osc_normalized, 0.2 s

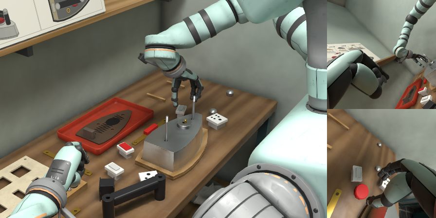R 519 -326 79, -1 0 -100, -32 -95 0, 50, tips 13 8 105, 20 70 105, 6 71 105. L 451 131 166, 33 -78 -53, -20 49 -85, 0, tips 18 -37 67, 15 -39 104, 5 -37 62. Base. Camera -43 596 650, 49 -72 -49, -82 -58 3

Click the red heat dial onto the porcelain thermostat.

[0.009, -0.010, -0.178, 0.000, 0.000, 0.000, -0.25, 0.000, 0.000, 0.000, 0.000, 0.000, 0.000, 0.000, 0.000, 0.000, 0.000, 0.000, 0.000, 0.000, 0.000, 0.000, 1.00, 0.000, 0.000, 0.000, 0.000, 0.000, 0.000, 0.000, 0.000, 0.000, 0.000, 0.000, 0.000]
